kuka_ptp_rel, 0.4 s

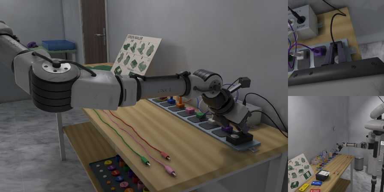R joints 54 69 -85 69 71 -42 -3, 973 -150 50, 68 20 -70, 29 -96 0, 11. Torso joints 682. Base. Camera 537 -773 368, 20 93 -30, 98 -21 0

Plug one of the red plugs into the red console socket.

PTP_REL {A1 0.74, A2 0.43, A3 0.18, A4 1.43, A5 -0.27, A6 -0.80, A7 0.80}
GRIP(22.2)
